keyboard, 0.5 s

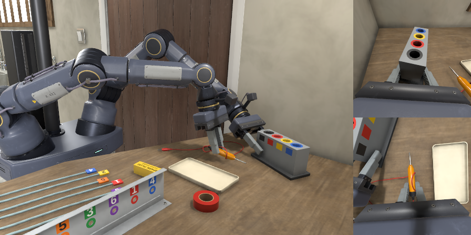R 130 328 763, 24 96 -15, -65 5 -75, 17. L 283 335 787, 47 50 -73, -84 0 -54, 53. Camera 367, 1 29 96, 100 -2 0

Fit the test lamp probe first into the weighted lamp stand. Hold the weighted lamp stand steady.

R> d16 r37 s2 i24 e24 l6 x10 L> a10 w3 x11
